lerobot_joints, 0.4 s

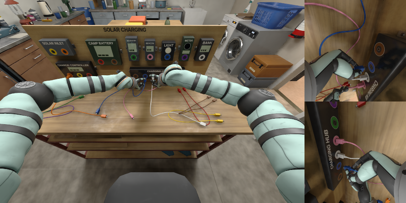R joints 77 39 -64 91 70 -60 -139, 634 6 130, 71 69 -12, 0 -17 -98, 12, tips 13 22 104, 13 57 105, 6 36 62. L joints 83 46 -85 83 -127 29 30, 670 51 88, 79 -61 -4, 7 2 100, 0, tips 13 -31 104, 13 -49 105, 6 -38 52. Torso joints 241. Base. Head 0 42. Camera 144 0 502, 64 0 -77, 0 -100 0
{"right_j1.pos": 76.6, "right_j2.pos": 39.2, "right_j3.pos": -64.2, "right_j4.pos": 90.5, "right_j5.pos": 69.5, "right_j6.pos": -59.7, "right_j7.pos": -139.2, "right_grip.pos": 15, "right_thumb_x.pos": 12.8, "right_thumb_y.pos": 21.9, "right_thumb_z.pos": 104.2, "right_index_x.pos": 12.8, "right_index_y.pos": 57.2, "right_index_z.pos": 105.1, "right_middle_x.pos": 5.6, "right_middle_y.pos": 36.1, "right_middle_z.pos": 62.1, "left_j1.pos": 82.9, "left_j2.pos": 45.6, "left_j3.pos": -84.5, "left_j4.pos": 83.1, "left_j5.pos": -126.5, "left_j6.pos": 29.5, "left_j7.pos": 30.2, "left_grip.pos": 0, "left_thumb_x.pos": 12.8, "left_thumb_y.pos": -30.6, "left_thumb_z.pos": 103.7, "left_index_x.pos": 13.3, "left_index_y.pos": -48.6, "left_index_z.pos": 105.2, "left_middle_x.pos": 5.6, "left_middle_y.pos": -37.9, "left_middle_z.pos": 52.5, "t1.pos": 241.5, "forward.pos": 0.0, "left.pos": 0.0, "turn_left.pos": 0.0, "pan.pos": 0.0, "tilt.pos": 42.5}

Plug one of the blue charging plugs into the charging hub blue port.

{"right_j1.pos": 76.6, "right_j2.pos": 39.1, "right_j3.pos": -64.2, "right_j4.pos": 90.4, "right_j5.pos": 69.5, "right_j6.pos": -59.6, "right_j7.pos": -139.3, "right_grip.pos": 15, "right_thumb_x.pos": 12.9, "right_thumb_y.pos": 21.8, "right_thumb_z.pos": 104.2, "right_index_x.pos": 12.9, "right_index_y.pos": 56.8, "right_index_z.pos": 105.2, "right_middle_x.pos": 5.2, "right_middle_y.pos": 36.2, "right_middle_z.pos": 61.5, "left_j1.pos": 82.8, "left_j2.pos": 45.4, "left_j3.pos": -84.6, "left_j4.pos": 82.7, "left_j5.pos": -126.6, "left_j6.pos": 29.4, "left_j7.pos": 30.1, "left_grip.pos": 0, "left_thumb_x.pos": 16.4, "left_thumb_y.pos": -54.7, "left_thumb_z.pos": 92.0, "left_index_x.pos": 18.5, "left_index_y.pos": -23.6, "left_index_z.pos": 92.1, "left_middle_x.pos": 5.6, "left_middle_y.pos": -37.9, "left_middle_z.pos": 52.3, "t1.pos": 241.5, "forward.pos": 0.1, "left.pos": 0.0, "turn_left.pos": 0.0, "pan.pos": 0.0, "tilt.pos": 42.4}
